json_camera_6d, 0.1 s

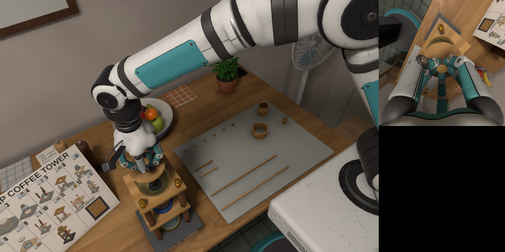R -118 96 685, 11 67 73, -22 -70 68, 18, tips 0 -16 146, 16 -5 147, 10 14 147, -10 14 146, -15 -5 147. Base. Camera 949, -10 -67 -73
{"arm": {"position": [-0.118, 0.096, 0.685], "rotation": [-0.969, 0.234, -0.075, -0.221, -0.700, 0.679], "gripper": 0.018, "thumb": [0.000, -0.016, 0.146], "index": [0.016, -0.005, 0.147], "middle": [0.010, 0.014, 0.147], "ring": [-0.010, 0.014, 0.146], "little": [-0.015, -0.005, 0.147]}, "base": [0.000, 0.000, 0.000]}

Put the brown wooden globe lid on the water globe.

{"arm": {"position": [-0.117, 0.103, 0.692], "rotation": [-0.969, 0.234, -0.075, -0.222, -0.700, 0.679], "gripper": 0.003, "thumb": [0.000, -0.001, 0.138], "index": [-0.006, 0.002, 0.132], "middle": [-0.003, -0.004, 0.133], "ring": [0.003, -0.004, 0.132], "little": [0.006, 0.002, 0.133]}, "base": [0.000, 0.000, 0.000]}
